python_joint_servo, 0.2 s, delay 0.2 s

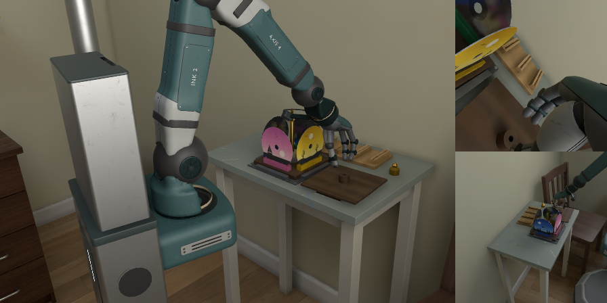R joints -1 6 134 2 -18, 505 10 79, 5 -19 -98, 96 26 0, 40, tips 15 19 124, 24 74 126, 6 74 125. Torso joints 475. Base. Camera -214 -798 565, 40 83 -39, 89 -46 -6
arm.servo_j([-0.015, 0.102, 2.338, 0.032, -0.319])
arm.gripper.move(0.040)
arm.move_thumb(0.015, 0.019, 0.124)
arm.move_index(0.024, 0.074, 0.126)
arm.move_middle(0.006, 0.074, 0.125)
torso.move(0.475)
base.move(0.000, 0.000, 0.000)

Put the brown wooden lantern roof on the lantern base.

arm.servo_j([0.004, 0.207, 2.359, -0.093, -0.319])
arm.gripper.move(0.029)
arm.move_thumb(0.015, 0.025, 0.124)
arm.move_index(0.024, 0.068, 0.126)
arm.move_middle(0.006, 0.071, 0.125)
